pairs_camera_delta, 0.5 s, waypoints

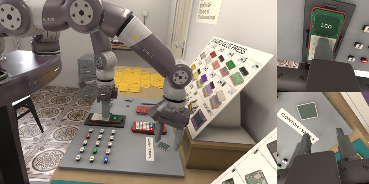R 91 155 579, -7 92 39, 83 27 -49, 54. L -134 90 761, -6 92 39, -2 39 -92, 0. Base. Camera 1274, 7 -92 -39

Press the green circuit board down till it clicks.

R: position x=+0 y=+0 z=+0 | L: position x=-1 y=+7 z=+4 rotation rx=+0.0 ry=+0.0 rz=-0.1 | base forward=+0 left=+0 turn_left=+0.0
